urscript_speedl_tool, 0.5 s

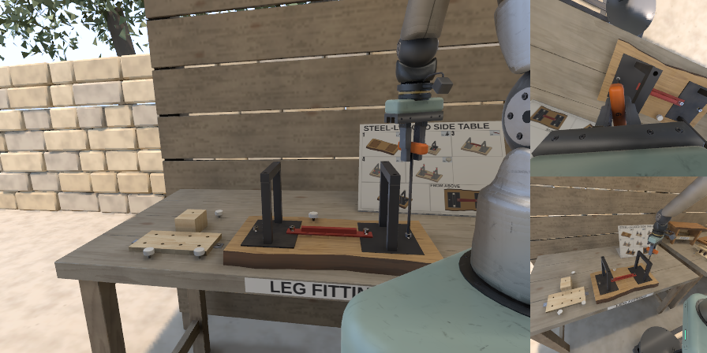R 315 129 719, 1 100 1, -97 1 -25, 19. Camera 355, -1 22 98, 100 4 0

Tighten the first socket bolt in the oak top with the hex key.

speedl(in_tool([-0.001, 0.000, 0.000, 0.00, 0.01, 0.43]), a=5)
rq_move(232)
